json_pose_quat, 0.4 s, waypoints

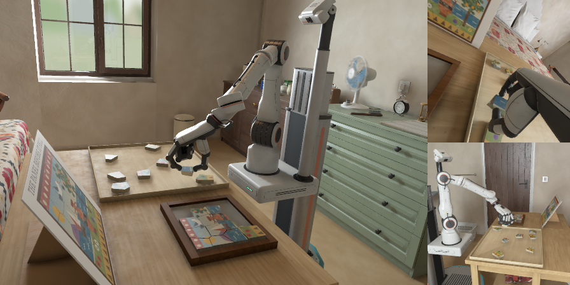R 507 172 59, 3 -3 -100, 93 -35 4, 22, tips 24 37 155, 24 96 157, 9 64 89, -15 60 80, -31 59 72. Base. Camera 939 1238 529, -43 -86 -30, -90 43 7
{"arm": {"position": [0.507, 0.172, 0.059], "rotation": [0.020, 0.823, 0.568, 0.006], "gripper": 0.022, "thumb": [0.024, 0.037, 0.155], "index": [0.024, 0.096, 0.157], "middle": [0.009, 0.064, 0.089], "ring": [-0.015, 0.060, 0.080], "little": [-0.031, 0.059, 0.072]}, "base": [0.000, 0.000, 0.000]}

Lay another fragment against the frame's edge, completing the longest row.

{"arm": {"position": [0.500, 0.313, 0.056], "rotation": [0.008, 0.760, 0.650, 0.010], "gripper": 0.007, "thumb": [0.025, 0.049, 0.151], "index": [0.026, 0.086, 0.153], "middle": [0.009, 0.063, 0.089], "little": [-0.030, 0.059, 0.073]}}
